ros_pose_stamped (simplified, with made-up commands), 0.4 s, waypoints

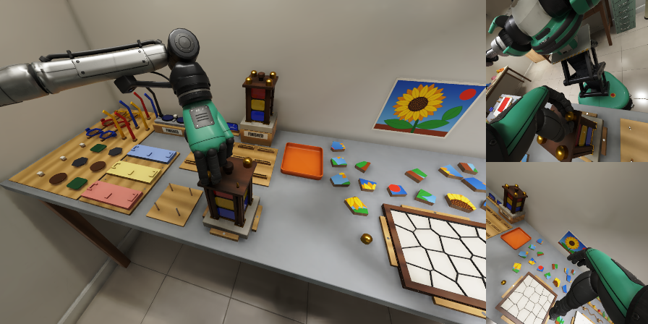R 409 -365 417, 1 0 -100, 100 -1 1, 96, tips 15 -12 123, 21 106 124, 4 106 125, -13 107 122, -28 104 102. L 421 132 178, 1 -1 -100, 85 53 0, 13, tips 12 -33 123, 25 -63 125, 6 -60 124, -10 -43 56, -22 -42 51. Base. Head 9 33. Camera 162 13 461, 72 13 -68, 15 -99 -3
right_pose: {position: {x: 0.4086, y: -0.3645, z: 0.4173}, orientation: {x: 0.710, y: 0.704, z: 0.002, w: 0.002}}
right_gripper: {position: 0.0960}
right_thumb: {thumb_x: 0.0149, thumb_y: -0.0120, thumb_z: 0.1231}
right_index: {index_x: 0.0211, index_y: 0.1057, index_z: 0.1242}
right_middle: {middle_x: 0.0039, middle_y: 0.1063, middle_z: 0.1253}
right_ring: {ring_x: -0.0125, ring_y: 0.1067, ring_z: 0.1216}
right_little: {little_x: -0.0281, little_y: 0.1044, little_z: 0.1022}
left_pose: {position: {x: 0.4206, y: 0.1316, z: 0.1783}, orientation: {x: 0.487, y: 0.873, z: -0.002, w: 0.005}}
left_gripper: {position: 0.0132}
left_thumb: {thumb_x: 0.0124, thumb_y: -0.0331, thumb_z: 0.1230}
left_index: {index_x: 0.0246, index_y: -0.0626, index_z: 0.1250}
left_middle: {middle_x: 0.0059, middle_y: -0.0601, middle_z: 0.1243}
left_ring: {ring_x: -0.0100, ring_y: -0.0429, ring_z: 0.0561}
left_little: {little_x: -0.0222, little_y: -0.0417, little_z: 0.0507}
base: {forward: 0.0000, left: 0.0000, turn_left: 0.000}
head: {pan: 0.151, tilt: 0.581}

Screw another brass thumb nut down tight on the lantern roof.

right_pose: {position: {x: 0.4082, y: -0.3638, z: 0.4179}, orientation: {x: 0.710, y: 0.704, z: 0.002, w: 0.002}}
left_pose: {position: {x: 0.4199, y: 0.1302, z: 0.1783}, orientation: {x: 0.801, y: 0.599, z: -0.002, w: 0.003}}
left_gripper: {position: 0.0000}
left_thumb: {thumb_x: 0.0165, thumb_y: -0.0390, thumb_z: 0.1222}
left_index: {index_x: 0.0228, index_y: -0.0548, index_z: 0.1231}
left_middle: {middle_x: 0.0059, middle_y: -0.0588, middle_z: 0.1243}
left_ring: {ring_x: -0.0101, ring_y: -0.0432, ring_z: 0.0560}
left_little: {little_x: -0.0217, little_y: -0.0417, little_z: 0.0510}
base: {forward: 0.0001, left: 0.0001, turn_left: 0.000}
